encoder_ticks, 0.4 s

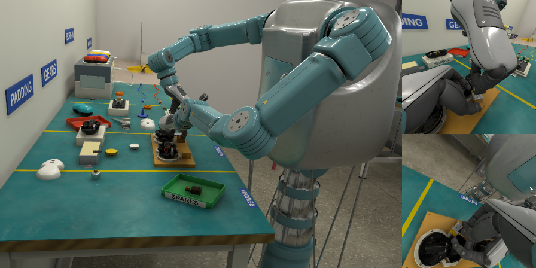R joints 78 53 -93 107 102 -79 -104, 363 -230 75, 17 -3 -98, -88 44 -17, 0, tips 16 41 124, 17 52 125, 7 45 63. L joints 48 1 -81 83 31 -36 72, 368 -224 41, -33 -61 -72, -90 44 3, 23, tips 15 -20 124, 15 -73 125, 7 -43 74. Torso joints 323. Base. Camera 528 940 431, -20 -93 -31, -98 18 9
2939,2651,993,3264,3209,1146,862,0,16,41,124,17,52,125,7,45,63,2592,2063,1128,2988,2396,1634,2870,23,15,-20,124,15,-73,125,7,-43,74,323,0,0,2048

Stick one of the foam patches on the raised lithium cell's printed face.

2939,2651,993,3264,3209,1146,861,0,19,50,120,18,43,122,7,45,63,2629,2060,1099,2959,2481,1675,2813,23,15,-21,124,15,-73,126,7,-43,74,323,0,0,2048
